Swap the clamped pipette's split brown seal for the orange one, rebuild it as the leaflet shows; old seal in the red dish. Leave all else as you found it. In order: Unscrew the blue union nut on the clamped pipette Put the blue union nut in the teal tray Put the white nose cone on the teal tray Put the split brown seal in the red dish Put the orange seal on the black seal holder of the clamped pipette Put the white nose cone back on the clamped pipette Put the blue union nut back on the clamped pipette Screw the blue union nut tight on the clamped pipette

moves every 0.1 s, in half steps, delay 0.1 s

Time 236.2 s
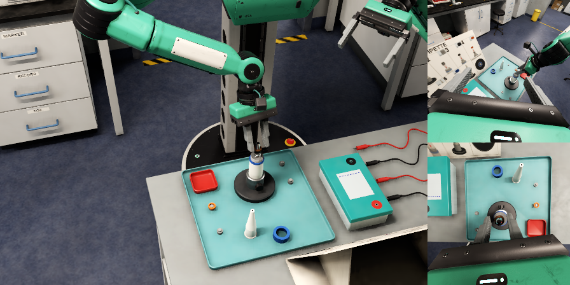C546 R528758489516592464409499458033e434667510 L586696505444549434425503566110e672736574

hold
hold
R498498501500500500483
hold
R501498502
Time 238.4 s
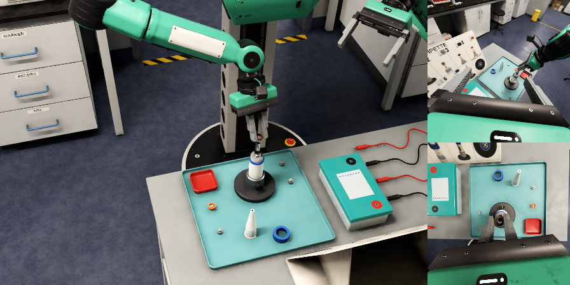C546 R528749489517592464409500458020e432662512 L586696505444549434425503566110e672736574

hold
R499496503
R494486502500502500500
R486480503
R462500507500504500500
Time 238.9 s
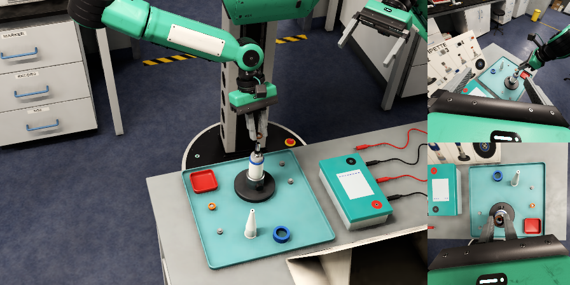C546 R527747489516592463409500458020e431662513 L586696505444549434425503566110e672736574

R436526511500506500500e452516526
R421544512500506500500
R419548512500506500500
R418552515500506500500e433552544
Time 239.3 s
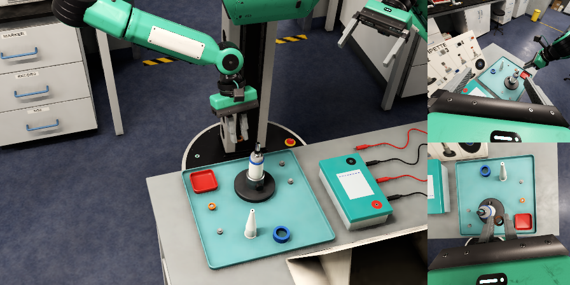C546 R513753491515592463408500462020e421665518 L586696505444549434425503566110e672736574

R421552512501506502500e434560547
R428560512501508502500
R438568510500508500500e458558537
R456576508498506501500e474556522 Le498500505
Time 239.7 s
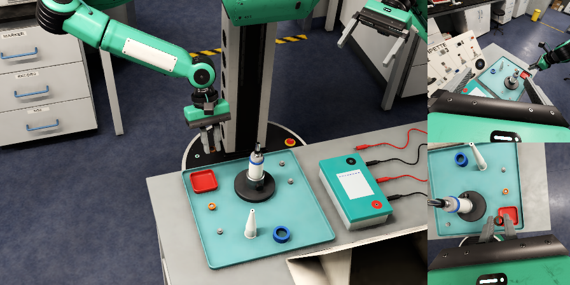C546 R497766493513592463406500467020e406677529 L585696505444549434425503566110e672736573

R470578507498506501500e494544507
R487560505e505534496
R499534503500502500500e509516490
R501516502500502500500
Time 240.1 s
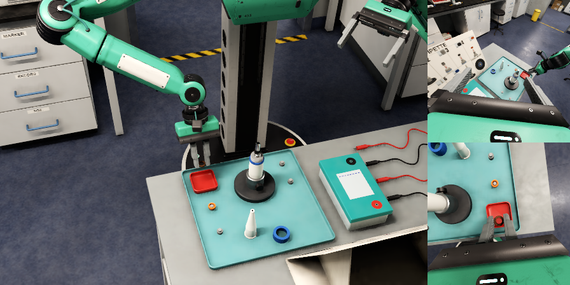C546 R491781494512592462405500470020e403687532 L585696505444549434425503566110e671736574

R501502502
hold
hold
R503514497
R507532491500502500500
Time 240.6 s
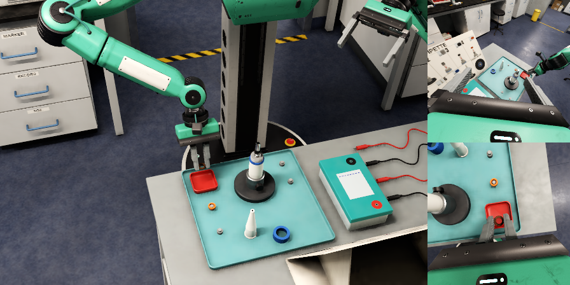C546 R491783494511592462404500471020e405689530 L585696505444549434425503566110e671736573

R507546489
R505550492497502499500
R503542497e518520485
R500528500500500500514e515512488
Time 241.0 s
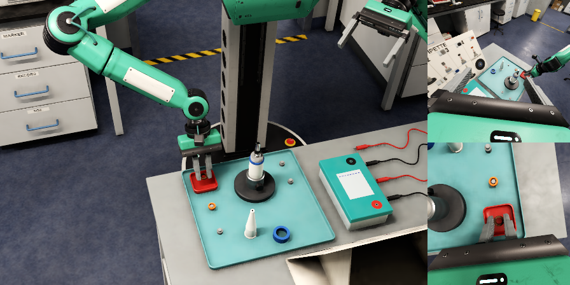C546 R493792492511592461404500472020e408693528 L586696505444549434425503566110e671736573

R501512502500500500504e507510495
R499504503e505502496
R499498503e501496497
Re502502499
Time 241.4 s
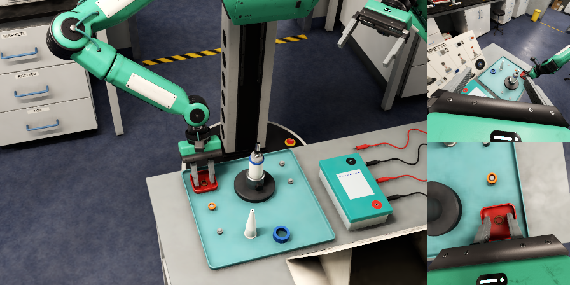C546 R493797492511591461404500472034e409695526 L585696505444549434425503566110e671736573

hold
hold
hold
hold
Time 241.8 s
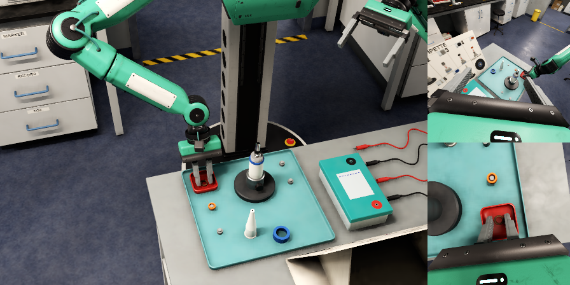C546 R493796492511591461404500472024e409695526 L586696505444549434425503566110e671736574

hold
hold
R500498500
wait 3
R501486502
R501470502
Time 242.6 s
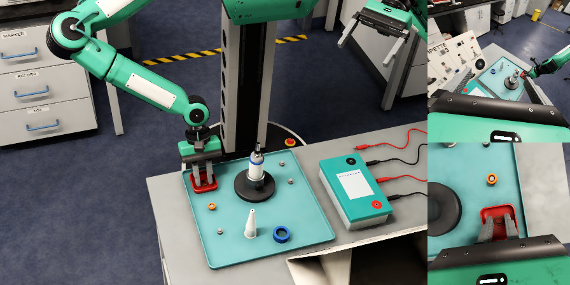C546 R493796491511591461404500472024e409695526 L586696505444549434425503566110e671736574

R500452500500502500500
R502442495500506500506e498472501
R510460464500508500500e515478484
R519488436500510500508e534488466
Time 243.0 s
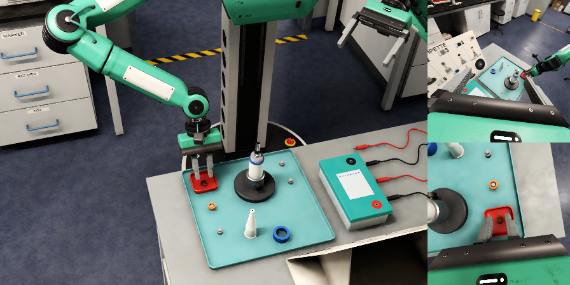C546 R493787491510591461403500475030e407690528 L585696505444549434425503566110e671736573

R522504422500510500500
R520508427500510500500
R516506450
R509502471498504501500
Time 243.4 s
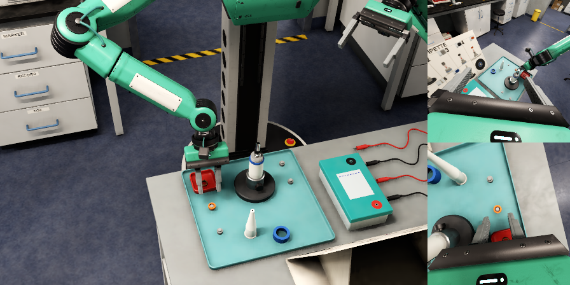C546 R497787475507592461402500482038e415690521 L586696504444549434425503566110e671736573

R503500486
hold
hold
hold
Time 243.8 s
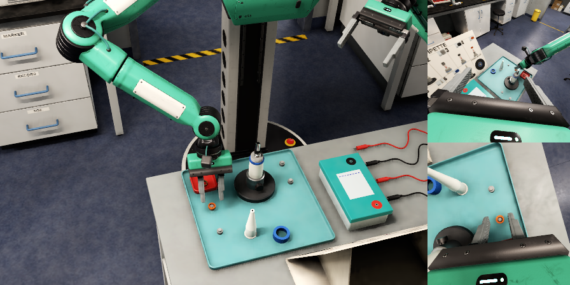C546 R498788470506591460401500484038e418690519 L586696505444549434425503566110e671736573

R499508503500500500495
R499518504
R501528504e514510491
R501532502
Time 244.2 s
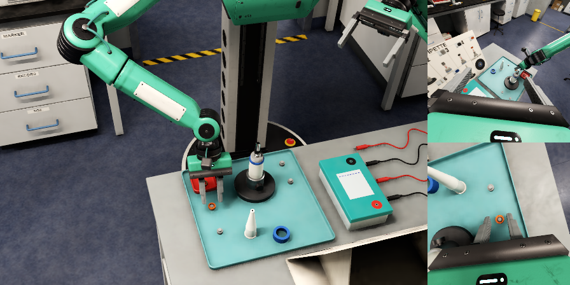C546 R498791471506591460401500484033e418692518 L586696505444549434425503566110e671736573

R501526502
R499518503
R499508503
hold
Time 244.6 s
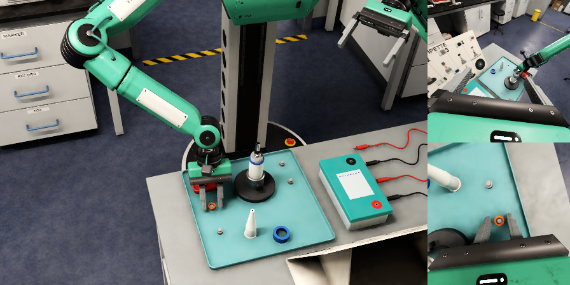C546 R498796470506591460401500484033e420694517 L586696505444549434425503566110e671736573

R501498502
R501498502500500500483
hold
hold
hold
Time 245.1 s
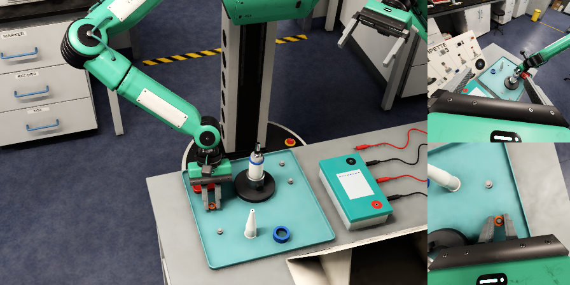C546 R498796470507591460401500484020e420695517 L586696505444549434425503566110e671736573

R501494502
R501488502500500500494
R499478503
R499466503
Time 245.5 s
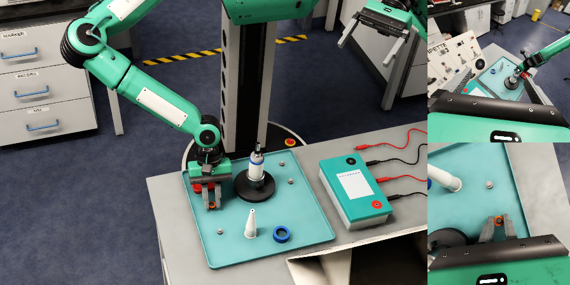C546 R498795471507591460401500484020e420694517 L586696505444549434425503566110e671736573

R498464501
R501470502
R503480501
hold
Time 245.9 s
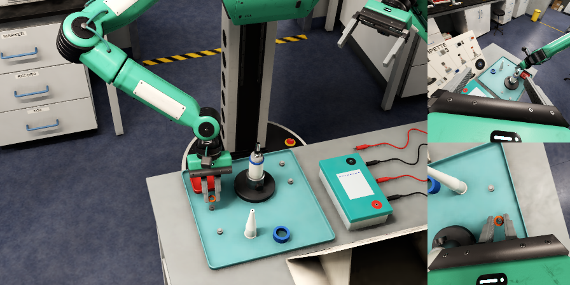C546 R498788470507591460401500484020e418691519 L586696505444549434425503566110e671736573

hold
R499498503
Re507496495
hold
hold
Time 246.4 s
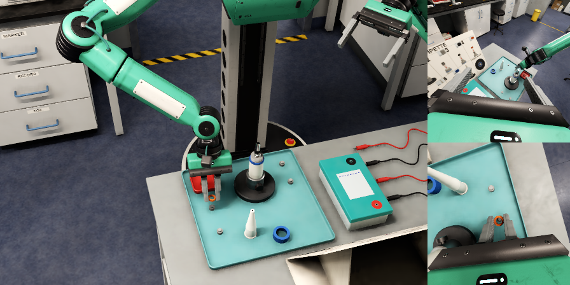C546 R498788471506591460401500484020e418690519 L585696505444549434425503566110e671736573

R501484502
R501466502500498500500
R501442502500494500500
R501422502500492500500e483458512 Le500502500
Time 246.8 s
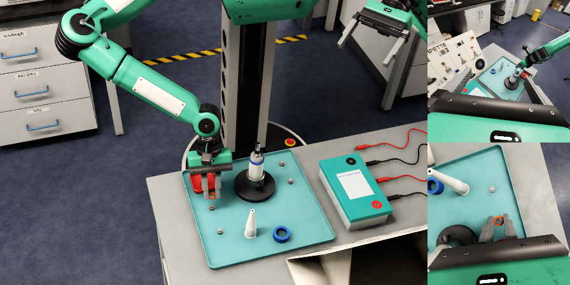C546 R498784470507591460401500483020e417688519 L586696505444549434425503566110e671736574

R501410502500490500500e480452516
R504406505500490500500e481456518
R516410513500490500500e493456509
R531418521500488500500
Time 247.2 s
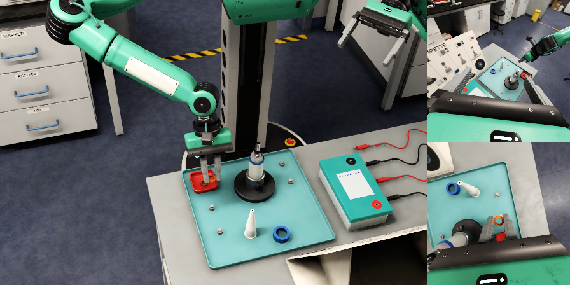C546 R499766471510591460403500476020e412679523 L586696505444549434425503566110e671736573

R551432530500488500500
R566452542500488500500
R575466547500488500500e544480469
R577476548500490500500e553482464
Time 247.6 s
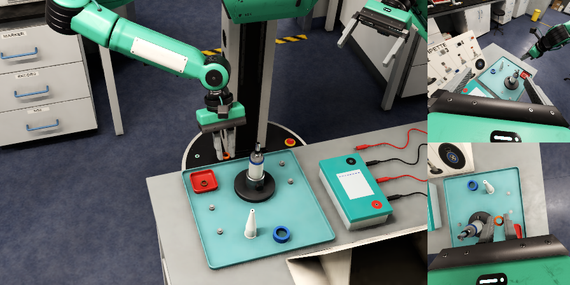C546 R509751477513591461406500467020e415672521 L585696505444549434425503566110e671736574

R577482548500490500500e561484463
R570488547500490500500
R546502532500492500500
R520516514
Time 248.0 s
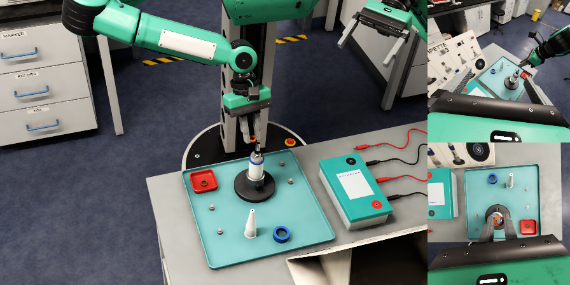C546 R525747487516591462408499460020e427668514 L586696505444549434425503566110e671736573

R504514505499498498500
hold
hold
hold
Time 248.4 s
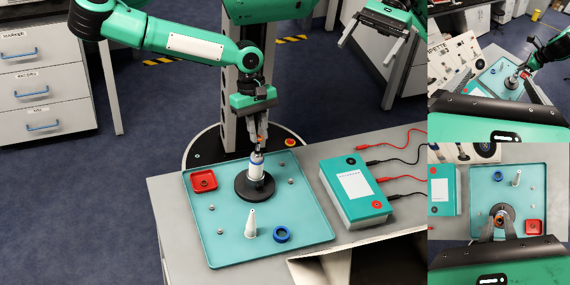C546 R528750489517591463409500458020e430670512 L586696505444549434425503566110e671736573

R501508502
R499516503
R499518503
R498516501
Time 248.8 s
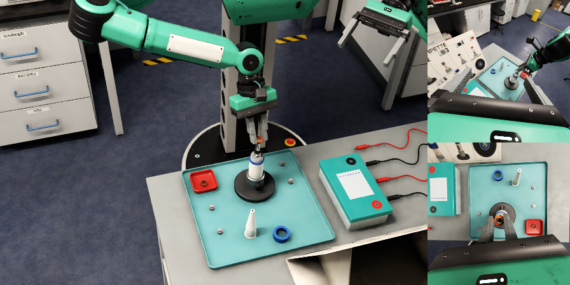C546 R528751489517591463409500458020e430671512 L586696505444549434425503566110e671736573

R499516503
R501518502
R501516502
R499516503
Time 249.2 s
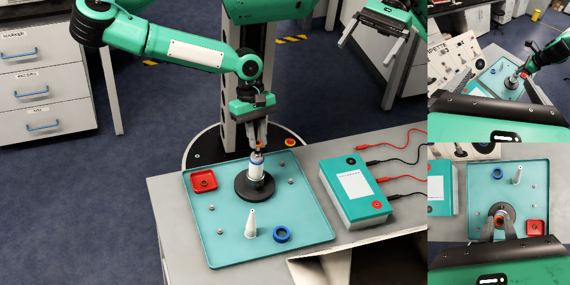C546 R528756489517591463409500458020e430674511 L586696505444549434425503566110e671736573

R499516503
R501512502e507500495
Re509496497
hold
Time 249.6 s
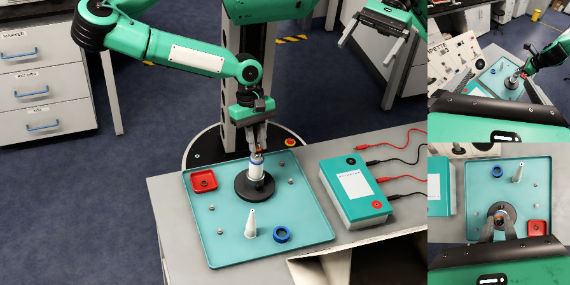C546 R528759489517591463409500458020e431675510 L586696505444549434425503566110e671736574

hold
hold
R499502503501500502516
hold
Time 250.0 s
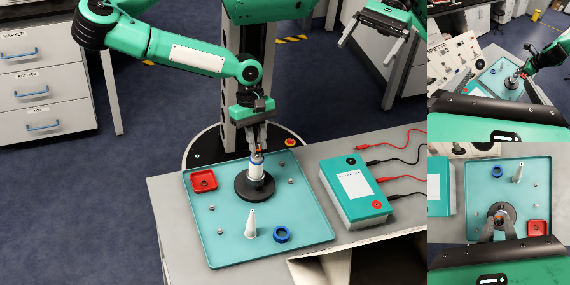C546 R528759489517591463409500458020e431675510 L586696505444549434425503566110e671736573

hold
hold
R501494502
R501480502
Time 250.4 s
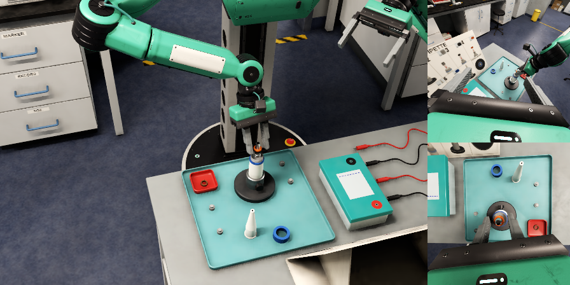C546 R528760489516591463409499458036e432675510 L586696505444549434425503566110e671736573

R499464498499502498500
R496442489499504498500
R493432475500508500509
R487474452498508501500e497486503
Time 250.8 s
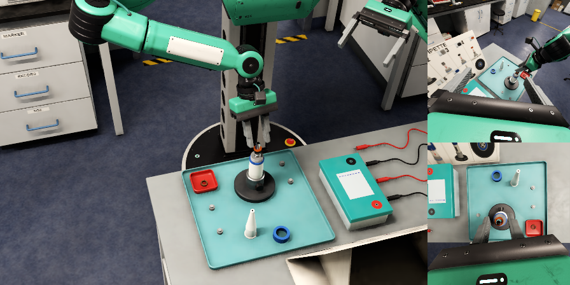C546 R528750487516591462408500460037e430672512 L586696505444549434425503566110e671736573

R483532432498508501506e504514494
R481564424500508500500e511532490
R482572428499506498507
R483570432497504499500
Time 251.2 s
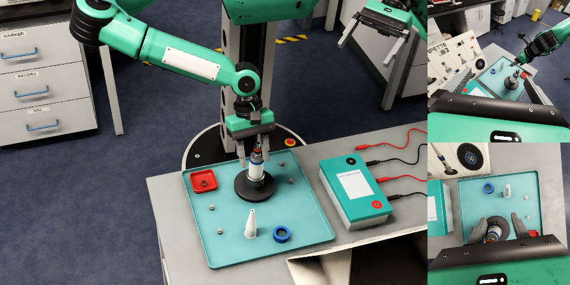C546 R524757472514591461406499466058e430673511 L586696505444549434425503566110e671736573

R484566438497504499500
R488550455498504501500
R492532471e514516491
R495514487e509506495 Le499502503
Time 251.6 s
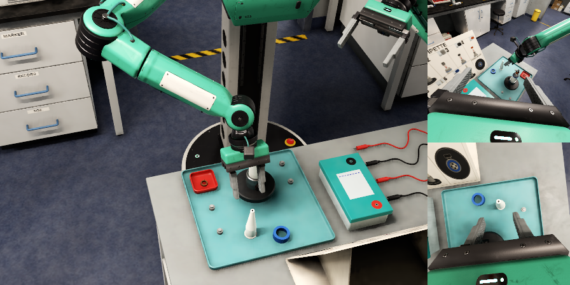C546 R521770460512591460405499468058e433681509 L586696505444549434425503566110e671736573

Re506500498
R501500502 Le498506494
hold
hold
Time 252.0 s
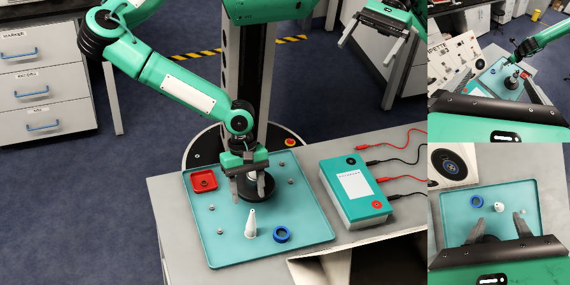C546 R521771458512591460405499468058e434681509 L586696505444549434425503566110e671736573

hold
hold
R501512497
R502528493499502498492
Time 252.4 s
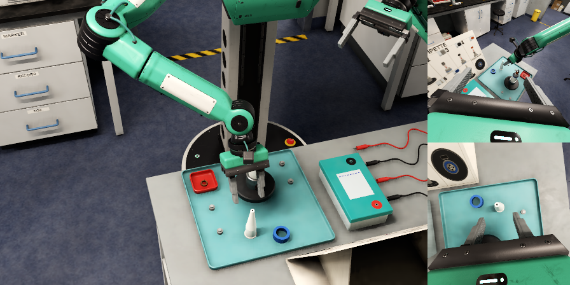C546 R521772458512591460405499468058e434681508 L586696505444549434425503566110e671736574

R505554485
R507572478500500500488
R506578476
R506570476
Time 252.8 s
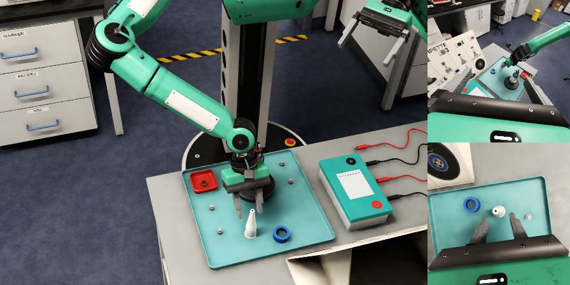C546 R523787453513591460405500469044e440691506 L586696505444549434425503566110e671736574

R506550483
R505526490
R501508496
hold
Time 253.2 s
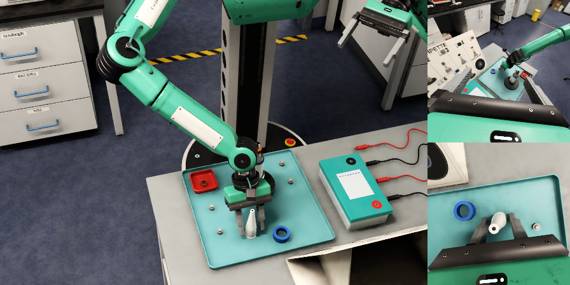C546 R524795450513591460405500469044e443696505 L586696505444549434425503566110e671736574

hold
R501498502500500500474
hold
hold
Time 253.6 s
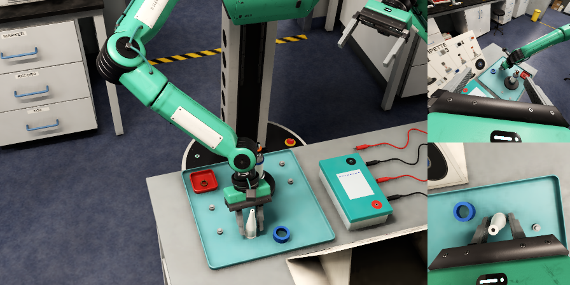C546 R524795450513591460405500469029e443696505 L586696505444549434425503566110e671736574

hold
hold
R499488503e505488496
R499476503e501484497
R501460502e496480499
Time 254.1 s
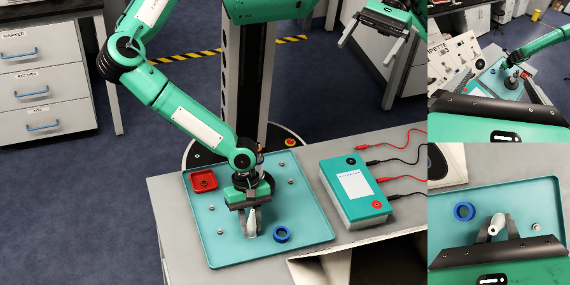C546 R524794450513591460405500469027e443695505 L586696505444549434425503566110e671736573

R499450503e494472500
R499458503e491480503
R500470500e496488501 Le499500503
R499486503
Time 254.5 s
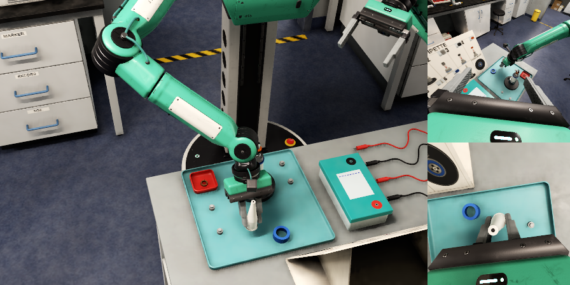C546 R524785450513591460405500469027e441690505 L586696505444549434425503566110e671736574

hold
hold
hold
hold
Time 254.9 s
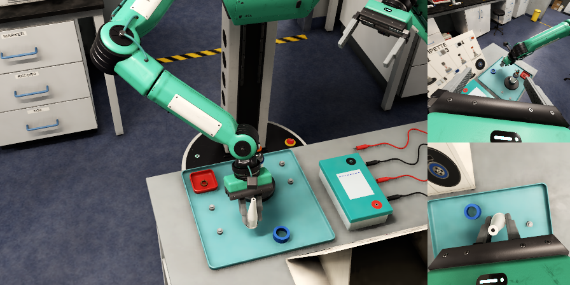C546 R524784450513591460405500469027e441689506 L586696505444549434425503566110e671736573

hold
hold
R499500503
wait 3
R501480502
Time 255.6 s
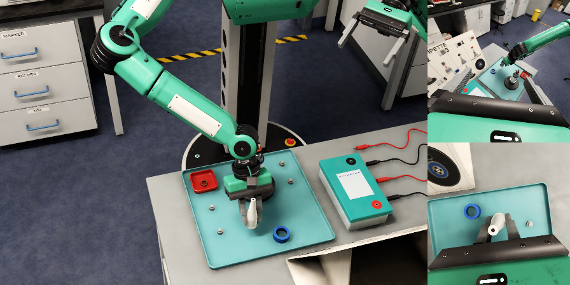C546 R524784450513591460405500469027e441689506 L586696505444549434425503566110e671736574

R501460502500498500500
R499432504500496500500
R499410509500496500500e480450509
R501402525500494500500e479446512 Le500500500
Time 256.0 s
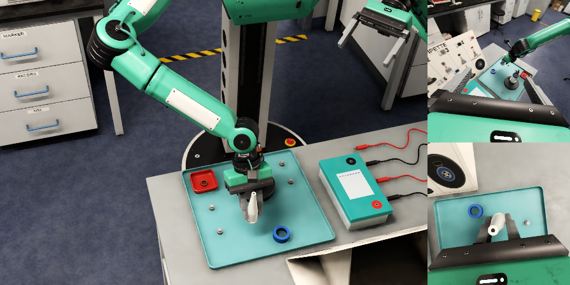C546 R524776450513591460405499468027e438685506 L586696505444549434425503566110e671736574

R506408545500494500500e479454512
R509422565500496500500e478456515
R509440584500494500500
R510450592500494500500
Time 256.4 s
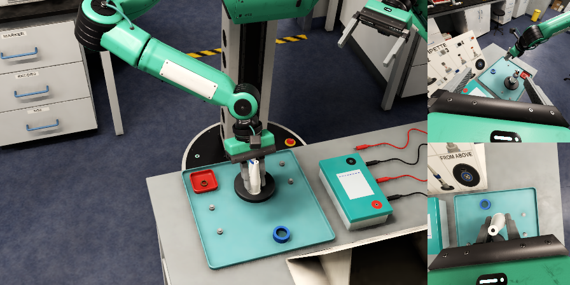C546 R525756460515590460407500464027e433673510 L586696505444549434425503566110e671736574

R511456594500494500500
R512460596e490476508
R510464590503496501500e498474505
R508488563503496501500e500490500
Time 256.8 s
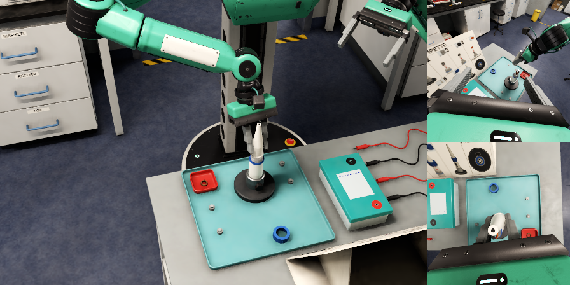C546 R527746480517590460408500460027e429668513 L586696505444549434425503566110e671736573

R505512532500496500500e505506496
R503514514
hold
hold
